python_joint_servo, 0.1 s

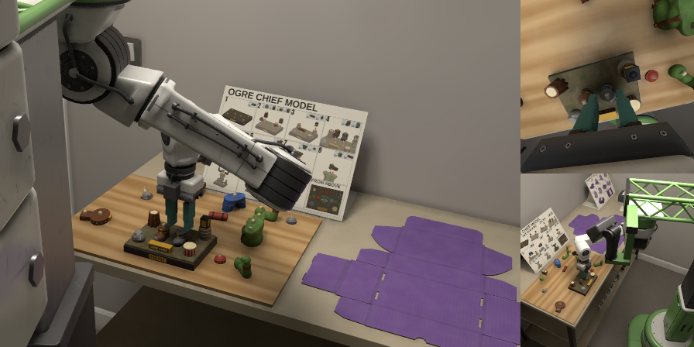R joints 93 60 -111 119 -126 89 57, 608 -118 923, 0 -1 -100, -43 -90 1, 33. Torso joints 572. Base. Camera -626 -253 1651, 90 -3 -43, 0 -100 7
arm.servo_j([1.629, 1.052, -1.929, 2.078, -2.199, 1.550, 0.996])
arm.gripper.move(0.033)
torso.move(0.572)
base.move(0.000, 0.000, 0.000)

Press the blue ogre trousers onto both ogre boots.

arm.servo_j([1.627, 1.055, -1.923, 2.081, -2.193, 1.555, 0.998])
